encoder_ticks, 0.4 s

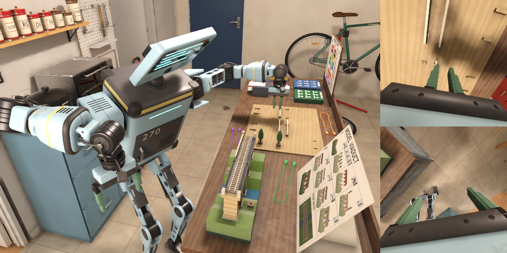R joints 8 122 26 116 119 -81 36, 411 -369 216, 0 0 -100, 0 -100 0, 110. L joints 127 108 -94 86 86 -95 -82, 262 720 93, 1 0 -100, -87 -50 -1, 22. Torso joints 408. Base. Camera 1030 -618 788, -66 57 -48, 67 74 -5
2139,3435,2344,3367,3405,1127,2457,110,3498,3282,974,3031,3032,964,1110,22,408,0,0,2048

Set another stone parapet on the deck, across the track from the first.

2140,3435,2345,3366,3406,1126,2457,110,3477,3221,942,2769,3044,1023,916,22,407,0,0,2048
